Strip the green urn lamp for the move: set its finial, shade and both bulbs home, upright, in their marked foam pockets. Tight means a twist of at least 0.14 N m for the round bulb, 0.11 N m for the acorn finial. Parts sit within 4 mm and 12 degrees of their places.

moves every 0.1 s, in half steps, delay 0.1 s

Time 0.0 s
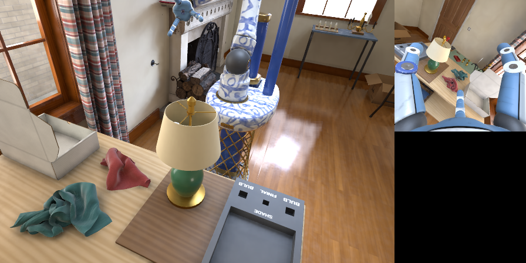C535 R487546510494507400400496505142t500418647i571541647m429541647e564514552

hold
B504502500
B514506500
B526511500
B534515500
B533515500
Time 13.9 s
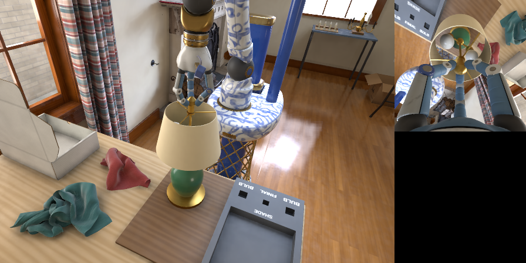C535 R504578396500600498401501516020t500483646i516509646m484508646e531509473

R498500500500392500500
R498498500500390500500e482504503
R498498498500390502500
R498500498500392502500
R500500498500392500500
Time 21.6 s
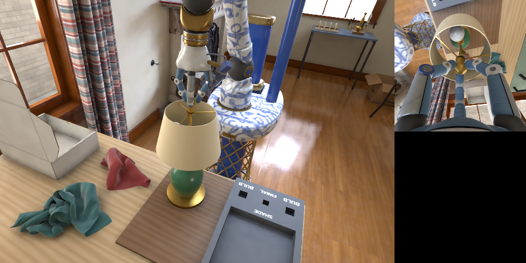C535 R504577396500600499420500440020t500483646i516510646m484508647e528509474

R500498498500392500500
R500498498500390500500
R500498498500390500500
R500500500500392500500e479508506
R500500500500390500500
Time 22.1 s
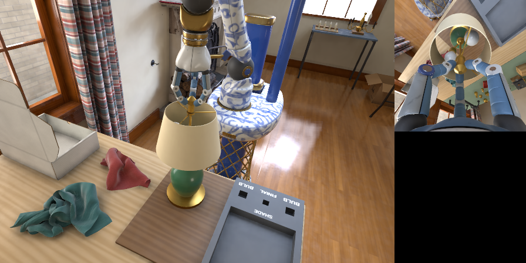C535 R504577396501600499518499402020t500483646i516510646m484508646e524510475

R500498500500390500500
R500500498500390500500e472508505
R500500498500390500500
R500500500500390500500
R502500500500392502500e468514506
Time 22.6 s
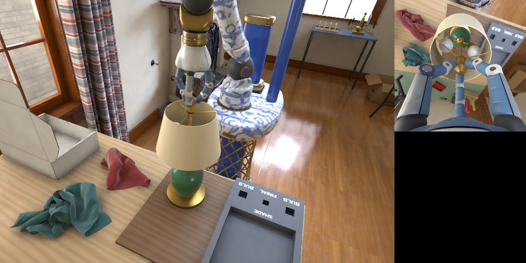C535 R504577396501600499589499454020t500483646i516510646m485508646e517513477

R500500500500390500500
R500500500500390500500
R500500500500390500500
R500500500500392500500
R500500500500392500500e457530499
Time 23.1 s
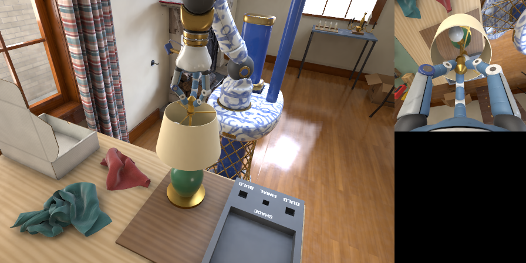C535 R504577396501600498585500552020t500483646i516510646m485508647e508518478

R500500500500398502500t500510495m514494493
R498500500500436500500
R498500500502476500500
hold
hold
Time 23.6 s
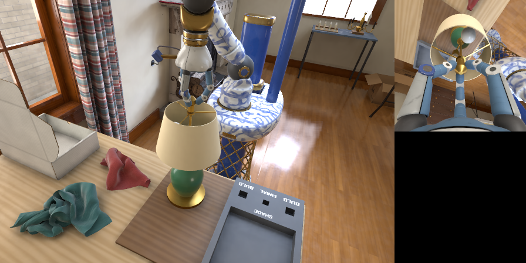C535 R504577396501600499541501591020t500483646i516510646m484508647e502522477

Rt500508497i492494496m511495495
R498500500500504500500t500503499i497498499m504498499
Rt500499500i501500500m499500500
R498502500500510500500t500499500i501501500m499501500
R500502500500548500500t500498500i502501500m499501500
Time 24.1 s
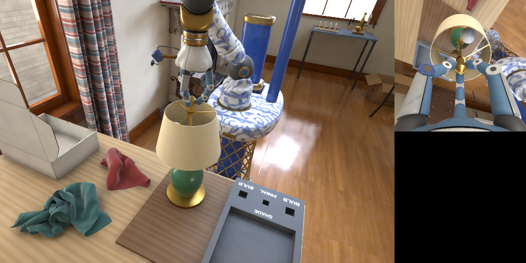C535 R504577396501600499544501590023t500482646i517511646m482509647e502522477

R500500500498588500500t500498500i502501500m499501500
R500498502498606500500t500495500i504502500m496502499
R500498502500608500500i503501500
R500498500500610500500t500496500m498502499
R502498500500608500500m499501500e532482496
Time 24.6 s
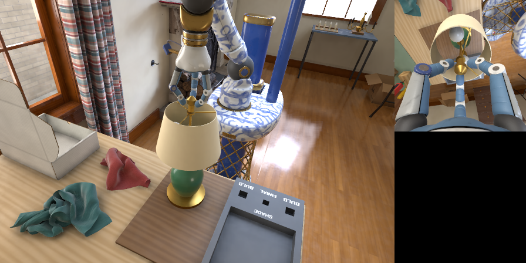C535 R504577396500600499600500509032t500476646i521513646m479512646e513515477

R500498500500610500500
R500500500500610500500
R500500500500610500500
R500498502498608500500
R500498500498608500500
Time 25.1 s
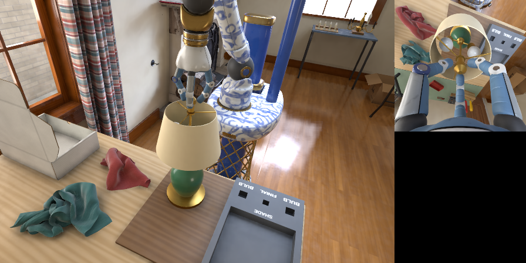C535 R504577396500600499560499420033t500476646i521513646m479512646e521511476

R500500500500610500500
R500500500500608498500e513496496
R500498500500608498500
R500498500500610500500
R502500500500610500500
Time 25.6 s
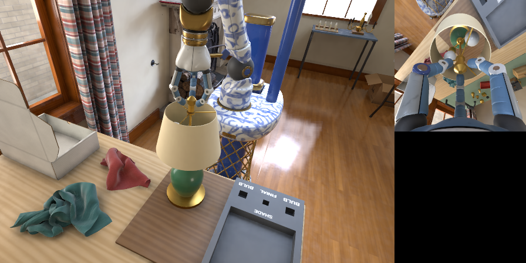C535 R504577396501600499473499404033t500476646i521513646m479512646e526510474

R500500500500610500500
R500498502500610500500
R500500500498608500500
R500500500498608500500
R500498500500610500500e506500499
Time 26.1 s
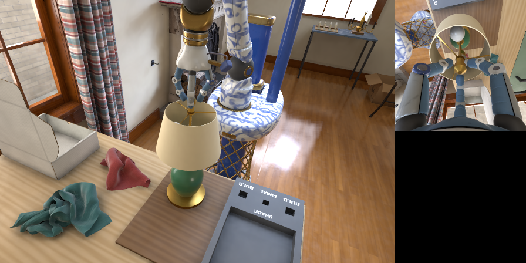C535 R504577396500600499404500473033t500476646i521513646m479512646e531509473

R500498500500610500500
R498500500500608500500
R502500500500608500500
R502500500500610500500
R500500500498608500500
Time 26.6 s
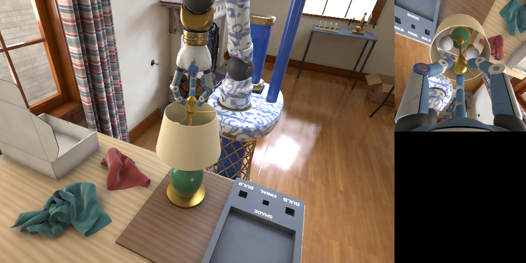C535 R504577396500600499426501568033t500476646i521513646m479512646e533509472

R500500500498608500500
R500498502500602500500
R500498500500566500500
R500500500500524500500
R500500500500504500500
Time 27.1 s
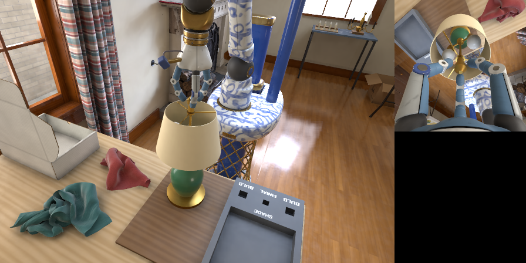C535 R504577396500600499487501599033t500476646i521513646m479512646e535508472

hold
Rt500503500i498498500m502499500
Rt500505500i496497500m504498500
R500500502500498500500
Rt500505500i496498500m504498500
R500500500500490500500t500505500i496498500m504497500
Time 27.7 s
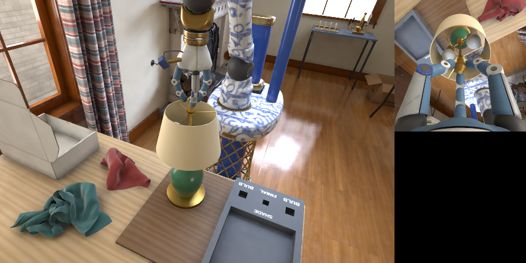C535 R504577396500600499486501599024t500480647i517510647m482510647e535508472

R500500500500454500500t500499500i496497500m504497500
R500500502500414500500t500501499i499499499m501499499e489500506
R500500502500394500500t500506498i494496497m506497497
R500500500500392500500t500511496i489492494m510495495
R500500498500390500500t500513494i487491492m513494493
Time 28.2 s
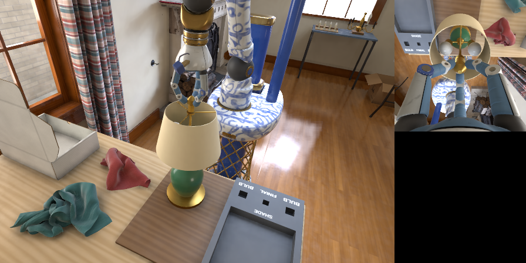C535 R504577396500600499423501564021t500482647i516510647m485509646e533508473

R500500500500390500500i487490492
R500500500500392500500t500511495
R500500500500390502500m512493494
R500498500500390502500i488489493e483504505
R500498500502392500500
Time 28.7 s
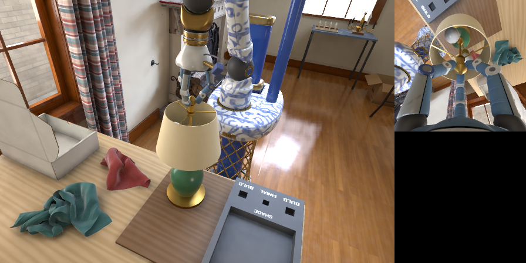C535 R504577396500600499405500468020t500483646i515510646m485509646e530509474

R500500500502390500500
R500500500500390500500
R500500500500390500500
R500500500500390500500
R500500500500390500500
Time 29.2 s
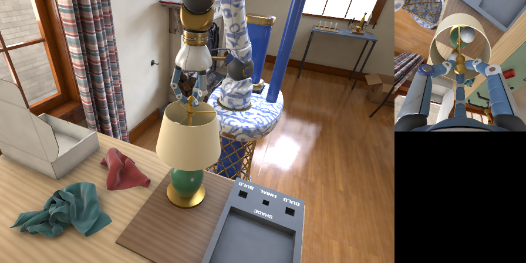C535 R504577396500600499477499403020t500482646i515510646m485509646e527510475

R500500500500390500500e479506506
R500500500502390500500
R500500500502392502500
R502500500500392502500i488488493e477506506
R500500502500392500500
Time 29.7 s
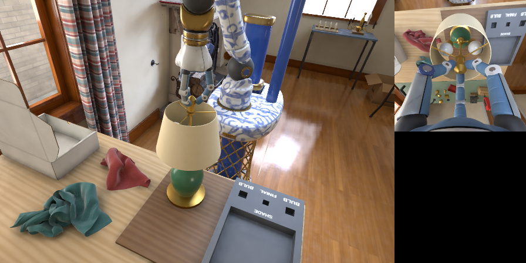C535 R504577396500600499571499429020t500482647i515510646m485509646e521511476

R500500502500390500500
R500500502500390500500
R498500500502392500500e462518505
R498500500502392500500
R498502500500392500500
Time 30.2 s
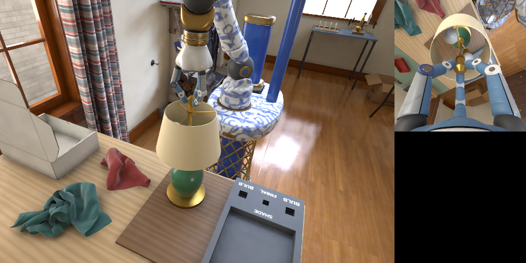C535 R504577396501600499597500523020t500482647i515510646m485509646e512515477

R498502500500390500500
R498502500500392500500e458528501
R498502500500400500500
R498502500500436500500
R498502500500476500500i489488493
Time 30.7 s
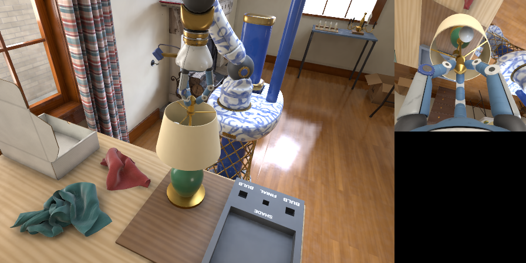C535 R504576396501600499544501590020t500482647i515510646m485509646e503521478

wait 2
Rt500509497i491491495m509495496
Rt500503499i497497499m503498499
R498502498500504500500t500499500i501500500m499500500
R498502498500512500500i501501500m499501500
R500502500500548500500t500498500i502501500m499501500
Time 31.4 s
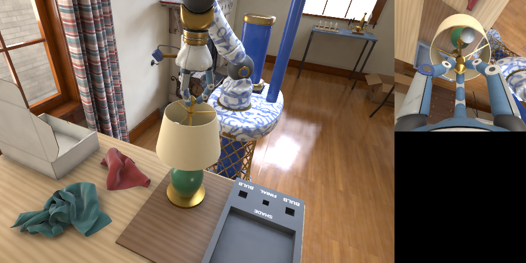C535 R504576396501600498545501589023t500481647i516511647m483510647e503521478

R500500500500586500500t500497500i502501500m499501500
R500498500500604500500t500495500i504502500m497501500
R500498500500606500500m496501500
R500500500500606500500m497501500
R502500500500608500500e532484496
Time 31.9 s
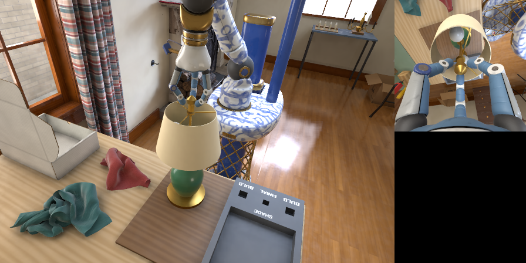C535 R504577396500600499598500520032t500476647i520512647m479512647e513515477

R500498500500608500500i501500500
R500498500500606500500
R500498500498606500500
R500500502498606500500
R500500502500608500500
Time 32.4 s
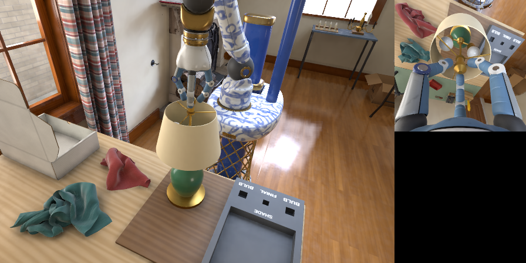C535 R504577396500600499562499422033t500475647i521513647m479512647e522511476

R500498500500608500500
R500498500500608500500e513496496
R500498500500606498500
R500500500500606498500
R500500500500606500500
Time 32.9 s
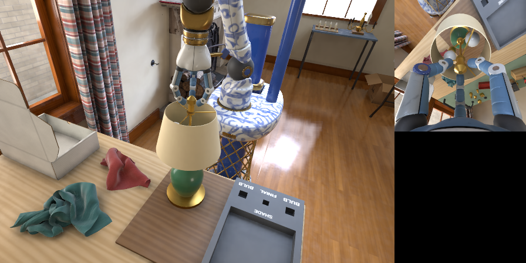C535 R504577396501600499477499403033t500475647i521513647m479512647e526510474

R500500500500606500500
R500500500498608500500
R500500500500608500500
R500498502500606500500
R500498500500606500500
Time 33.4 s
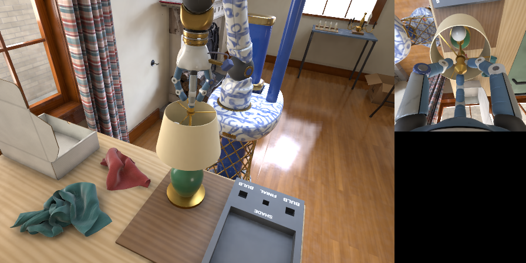C535 R504577396501600499406500466033t500475647i521513647m479512647e530509473

R500500500500608500500e506498499
R502500500500608500500
R500500500498608500500
R500500500498608500500
R500500500500608500500
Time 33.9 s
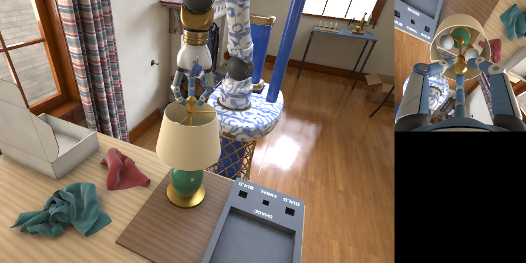C535 R504577396500600498421501561033t500475647i521513647m479512647e533508472

R500498500500606500500
R500498500500600500500
R500500500500562500500
R500500500500522500500
R500500500500504500500
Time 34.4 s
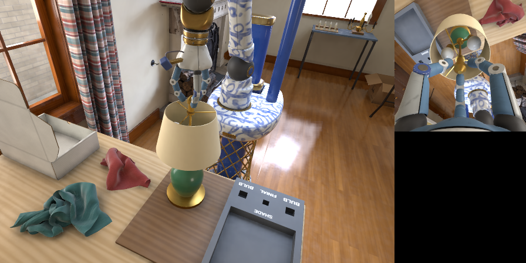C535 R504577396500600499477501597033t500475647i521513647m479512647e534508472

hold
Rt500504500i497498500m503498500
Rt500506500i495497500m505497500
R500498500500498500500t500506500
Rt500506500i495497500m505497500
R500500500500498500500t500501500i495497500m505497500
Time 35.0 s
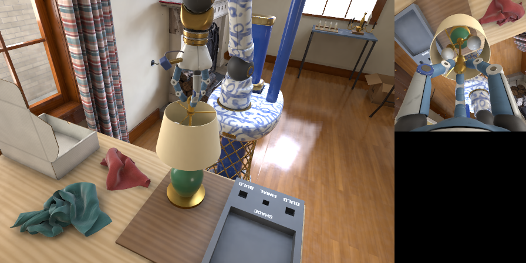C535 R504577396500600499476501597023t500481647i517510647m483510647e534508472

R500498502500496500500t500503499i497498499m503498499
R500496502500488500500t500507496i492495495m508496495
R500496500500456500500t500512494i487493492m513493492
R500496500500418500500t500513494i486492492m514493492e489502504
R500496500500400500500
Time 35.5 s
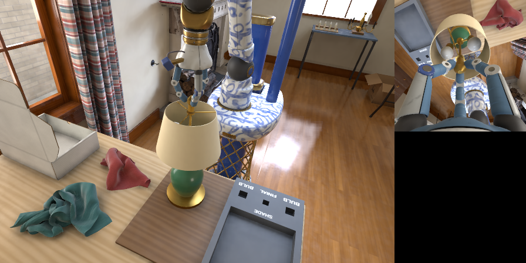C535 R504576396501600499454501589020t500482647i515509647m484509647e533508472

R500496502500396500500
R500496502500396500500
R500494502500396500500
R500494502500396500500
R500496500500396500500
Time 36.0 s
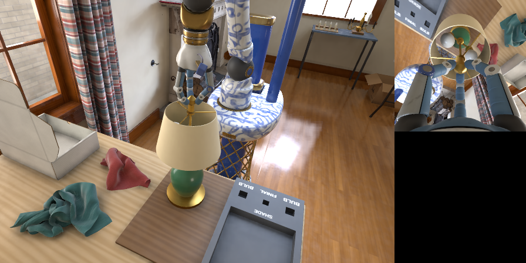C535 R504576396501600499401501513020t500482647i515509647m484509647e532508473

R500496500500396500500e485502505
R500494502500396500500
R500494502500396500500
R500496500500396500500
R500494500500396500500
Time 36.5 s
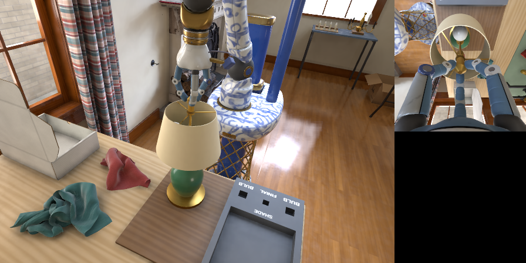C535 R504576396501600499433499426020t500482647i515510647m484509647e529509474

R500494500500396500500e483506505
R500496500500396502500
R500494502500396502500
R500494500500396500500i487491492
R500496500502396500500e476506504
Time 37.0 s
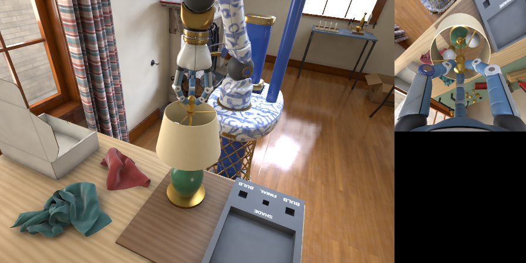C535 R504576396500600499523499403020t500482647i515509647m484509647e525510475

R500496500500396500500
R500500500500396500500
R500500500500396500500
R500498500500396502500e470514505
R500500500500396502500
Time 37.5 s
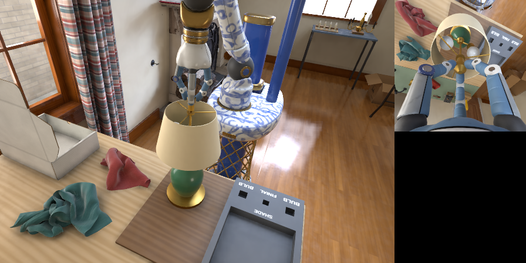C535 R504576396501600498593499464020t500482647i515509646m485509646e518512477

R500500500502404500500
R500500502502440500500
R500500500500478500500
R500498500
hold
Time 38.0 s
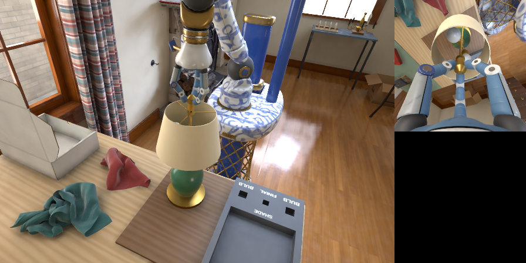C535 R504576396500600499598500520020t500482647i515509646m485509646e514514477

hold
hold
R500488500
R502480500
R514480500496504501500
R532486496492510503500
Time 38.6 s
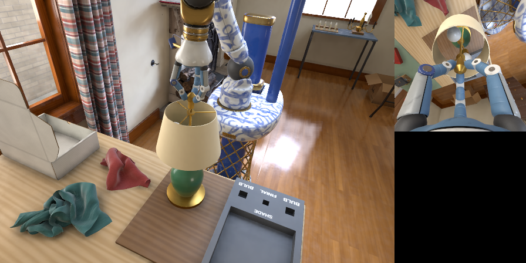C535 R504573396500600498598500519020t500482647i515508646m484509646e515514478

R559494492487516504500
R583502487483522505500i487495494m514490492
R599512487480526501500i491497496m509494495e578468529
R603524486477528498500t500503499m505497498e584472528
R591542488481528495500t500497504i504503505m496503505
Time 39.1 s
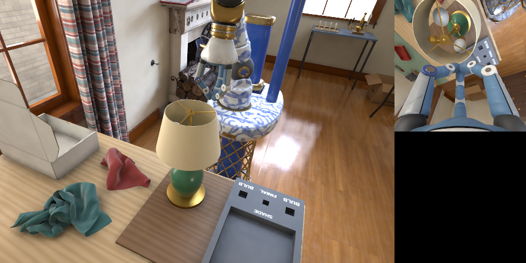C535 R527575392496598483600504497000t500491643i506503642m494503642e534506484

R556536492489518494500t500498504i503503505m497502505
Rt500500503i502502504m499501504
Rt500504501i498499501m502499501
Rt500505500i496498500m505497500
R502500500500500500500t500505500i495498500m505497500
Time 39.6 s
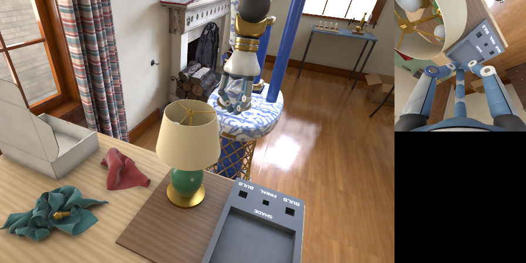C535 R533579391496598478599501489003t500492647i509505647m492505647e539505485

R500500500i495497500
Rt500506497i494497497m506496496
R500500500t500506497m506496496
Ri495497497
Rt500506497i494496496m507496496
